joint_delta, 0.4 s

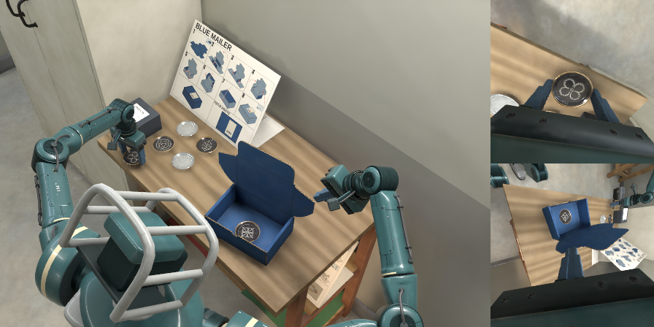R joints 99 53 -74 87 122 -85 47, 498 -187 294, 7 62 -78, 8 78 62, 0. L joints 99 53 -121 58 108 -73 -4, 541 481 29, 1 0 -100, 9 100 0, 72. Torso joints 302. Base. Camera -268 -408 1340, 56 32 -76, 49 -87 0

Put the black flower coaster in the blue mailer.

R500500500500500500500501 L586518524587471416575488
